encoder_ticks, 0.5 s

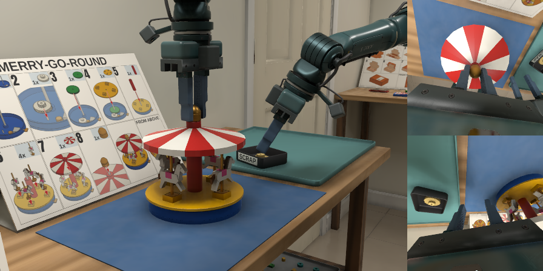R joints 76 51 -96 121 -132 64 -120, 459 -149 85, 46 17 -87, -34 94 0, 44. L joints 95 15 -97 80 96 -86 -117, 503 32 171, 0 0 -100, -2 -100 0, 25. Torso joints 399. Base. Camera 56 610 293, 58 -79 -22, -81 -59 -1
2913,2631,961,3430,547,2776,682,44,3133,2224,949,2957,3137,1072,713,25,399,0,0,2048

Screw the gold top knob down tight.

2914,2632,961,3430,548,2776,681,44,3132,2224,948,2959,3136,1074,714,43,399,0,0,2048
